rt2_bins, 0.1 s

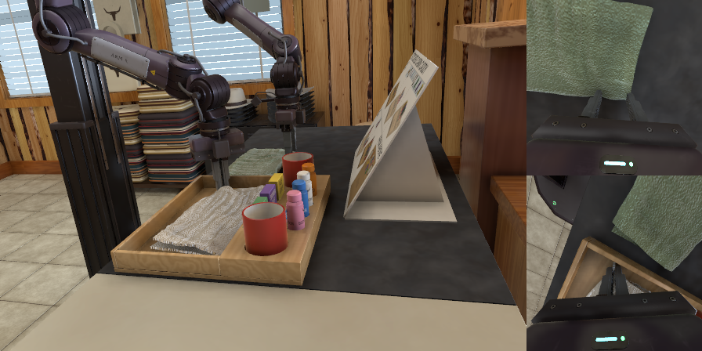R 352 -179 25, 0 0 -100, 82 58 0, 4. L 446 121 18, 0 0 -100, -1 100 0, 44. Base. Camera 696 -990 341, -28 90 -33, 96 26 -9

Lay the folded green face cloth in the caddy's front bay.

0 128 128 128 128 128 128 243 128 128 128 128 128 128 152 128 128 128
